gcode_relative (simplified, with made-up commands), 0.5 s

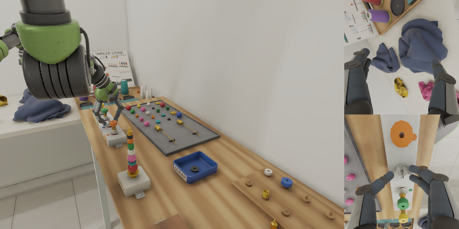R 439 -5 60, -2 2 -100, -84 54 3, 32, tips 0 -25 146, 12 24 146, -12 24 146. L 520 467 148, 49 27 -83, -80 -25 -55, 126, tips 0 75 145, 12 -74 147, -12 -74 147. Base. Camera -157 -542 419, 84 37 -40, 41 -91 1

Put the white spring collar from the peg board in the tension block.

T1 G91 G1 X-3.0 Y-54.3 Z43.1 A0.0 B0.0 C-2.8 S31.7
